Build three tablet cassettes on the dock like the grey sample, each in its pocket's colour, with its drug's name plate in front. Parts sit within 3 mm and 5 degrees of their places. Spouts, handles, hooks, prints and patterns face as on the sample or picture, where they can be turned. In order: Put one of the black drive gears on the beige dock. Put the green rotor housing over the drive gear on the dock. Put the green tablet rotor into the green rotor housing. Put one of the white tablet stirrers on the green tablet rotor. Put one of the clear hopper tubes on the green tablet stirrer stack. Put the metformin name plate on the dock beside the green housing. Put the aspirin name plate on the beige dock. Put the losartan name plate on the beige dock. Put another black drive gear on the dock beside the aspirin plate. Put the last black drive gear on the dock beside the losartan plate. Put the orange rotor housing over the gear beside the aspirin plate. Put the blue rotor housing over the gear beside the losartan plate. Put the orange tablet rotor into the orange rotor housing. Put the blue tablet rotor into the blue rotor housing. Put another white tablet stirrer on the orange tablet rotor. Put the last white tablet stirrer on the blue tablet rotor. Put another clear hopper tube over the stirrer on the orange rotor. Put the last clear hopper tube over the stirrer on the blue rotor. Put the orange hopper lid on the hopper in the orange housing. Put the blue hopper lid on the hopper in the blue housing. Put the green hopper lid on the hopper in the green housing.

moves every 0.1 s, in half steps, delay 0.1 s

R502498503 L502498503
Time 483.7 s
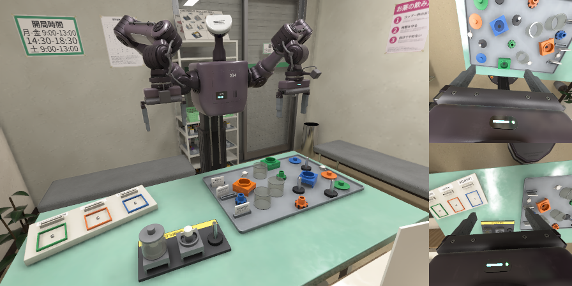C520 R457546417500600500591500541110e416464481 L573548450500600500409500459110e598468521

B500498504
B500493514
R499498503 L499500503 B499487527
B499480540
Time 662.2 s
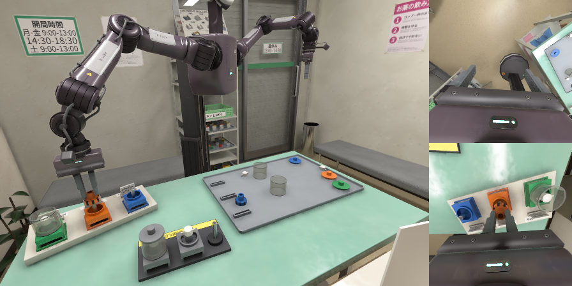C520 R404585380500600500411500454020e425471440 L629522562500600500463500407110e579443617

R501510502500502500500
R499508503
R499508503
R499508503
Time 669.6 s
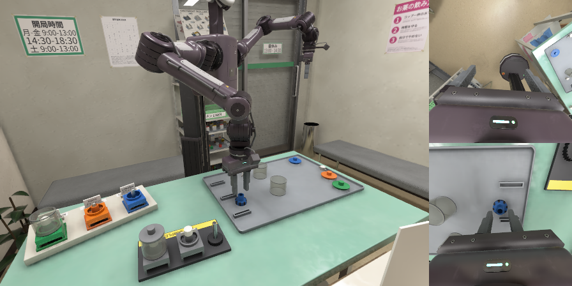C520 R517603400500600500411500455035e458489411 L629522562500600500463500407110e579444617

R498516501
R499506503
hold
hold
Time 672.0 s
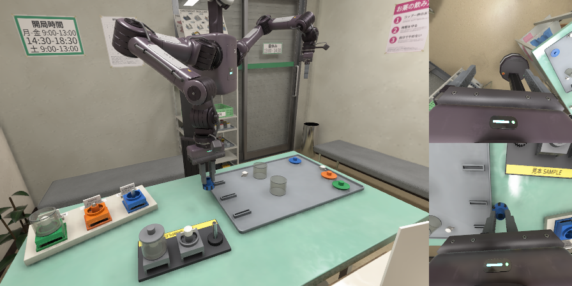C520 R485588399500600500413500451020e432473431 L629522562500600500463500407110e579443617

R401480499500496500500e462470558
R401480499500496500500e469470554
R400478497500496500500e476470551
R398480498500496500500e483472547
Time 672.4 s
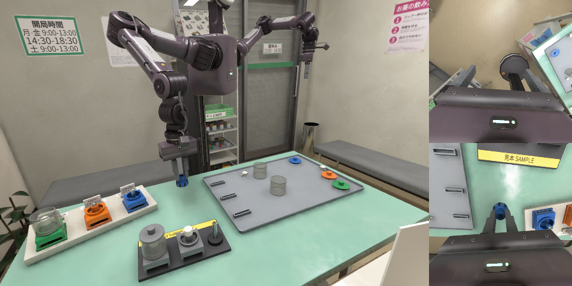C520 R463583398501600500414501448020e424466444 L629521562500600500463500407110e579443617

R400484497498496501500e487474542
R401488499498496501500e491480533
R402490498500496500500e493486525
R412500499e496494514
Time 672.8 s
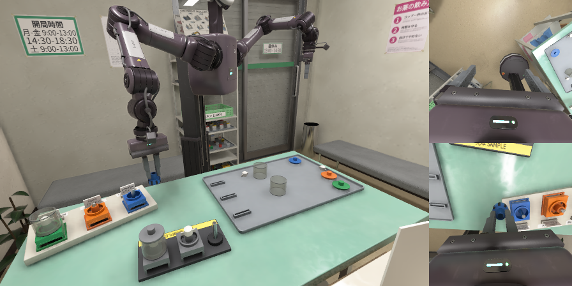C520 R444581398500600500416500446020e422462451 L629521562500600500463500407110e579443617

R428512499e498502504
R450516501e497508499
R475516500
R491512500
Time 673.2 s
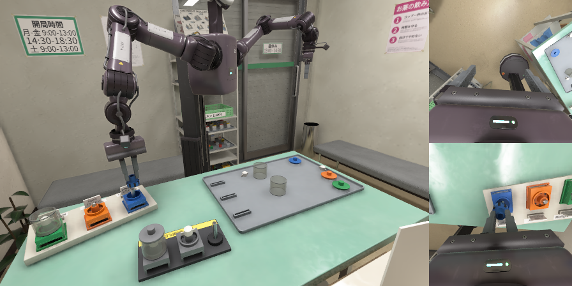C520 R428583397501600500416501445020e421462453 L629521562500600500463500407110e579443617

R497506502
R498502504
hold
hold
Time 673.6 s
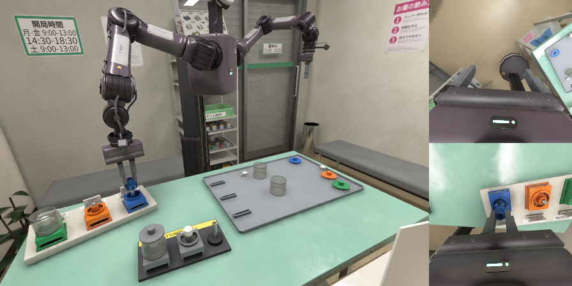C520 R427585397500600500416500445020e421463452 L629522562500600500463500407110e579443617

R499498503
hold
R499500503
R499506503
R501508502
R501508502
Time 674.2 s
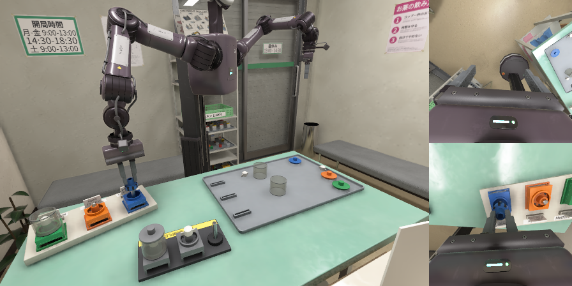C520 R427586397500600500416500445020e421464451 L629522562500600500463500407110e579443617

R499508503
R499510503
R499510503
R499508503
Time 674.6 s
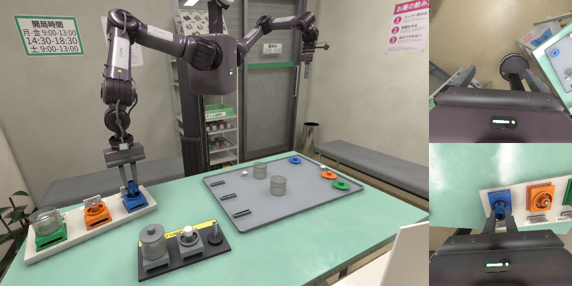C520 R427588397500600500416500445020e421465451 L629522562500600500463500407110e579443617

R499508503
R499508503
R499508503
R499508503
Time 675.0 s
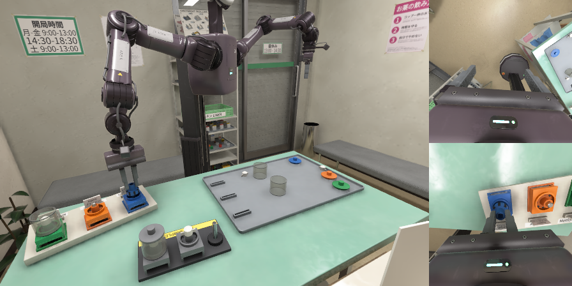C520 R427590397500600500416500445020e421467449 L629522562500600500463500407110e579443617

R498508501
R498508501
R499508503
R499508503
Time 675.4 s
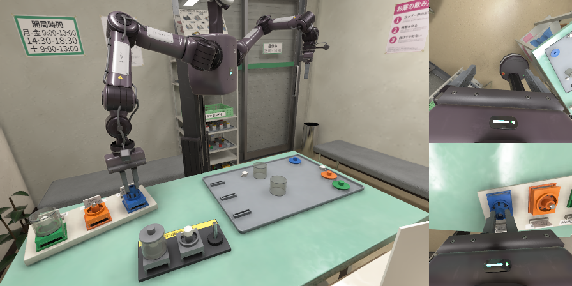C520 R427592397500600500416500445020e421468448 L629522562500600500463500407110e579443617

R499508503
R499508503
R499508503
R499510503
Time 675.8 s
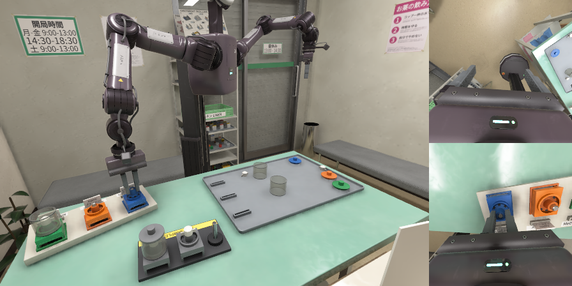C520 R427595397500600500416500445020e421469447 L629522562500600500463500407110e579443617

R498510504
R498508501
R498504501
R499502503
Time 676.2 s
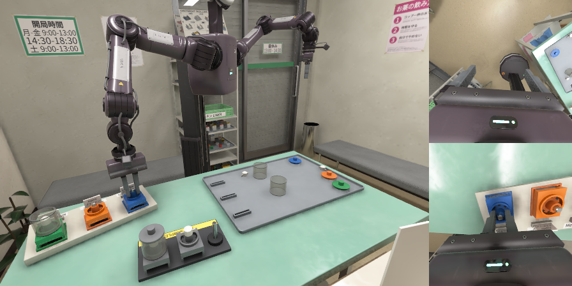C520 R427597397500600500416500445020e422470447 L629522562500600500463500407110e579443617

Re496506505
hold
hold
hold
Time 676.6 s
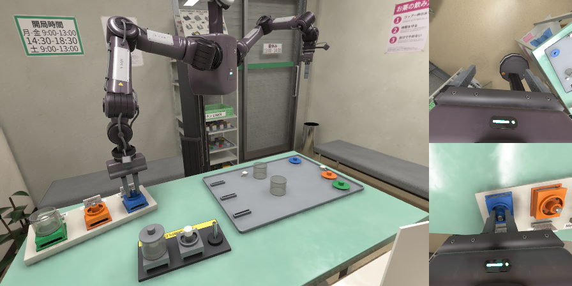C520 R427597397500600500416500445020e421471447 L629522562500600500463500407110e579443617

R498498501
hold
hold
hold
R499498503500500500515
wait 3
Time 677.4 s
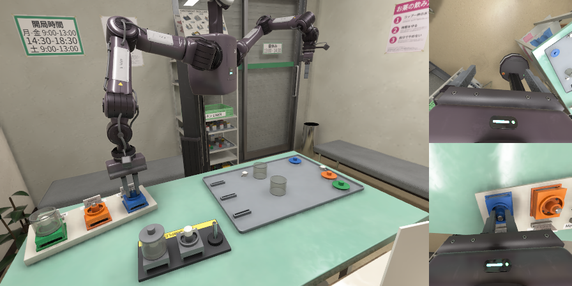C520 R427597397500600500416500445020e421471447 L629522562500600500463500407110e579443617

hold
hold
hold
R499490503
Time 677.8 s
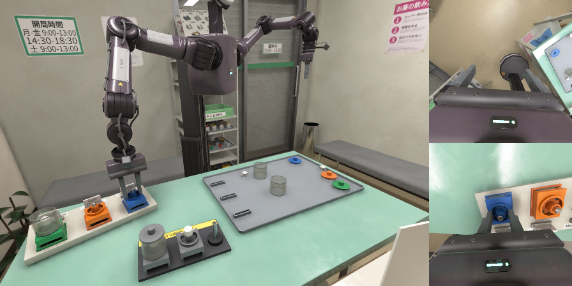C520 R427597397500600500416500445035e421471447 L629522562500600500463500407110e579443617

R500474504
R500446504
R500418504
R523414512500508500500e499454539
